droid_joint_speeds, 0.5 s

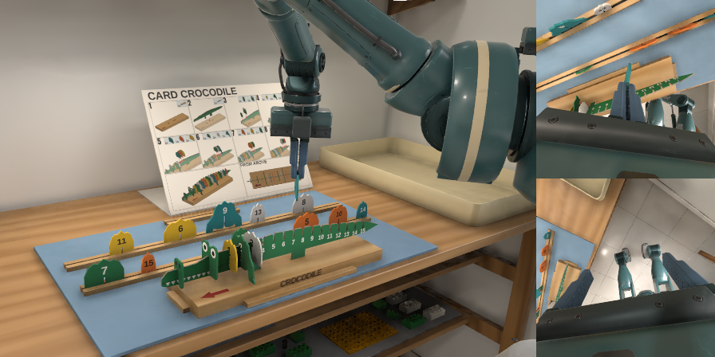R joints 118 7 -90 81 -63 97 -104, 415 39 330, 0 0 -100, 0 -100 0, 110. L joints 13 128 -36 120 117 -57 20, 287 475 167, 1 0 -100, 25 -97 1, 2. Torso joints 372. Base. Camera -684 310 469, 93 21 -31, 24 -97 4

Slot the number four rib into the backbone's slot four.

[0.00, 0.00, 0.00, -0.01, 0.00, 0.00, 0.00, 0.00, 0.86, 0.45, -1.05, 0.36, -0.16, 0.04, 0.49, 1.00, -0.002, 0.000, 0.000, 0.000]
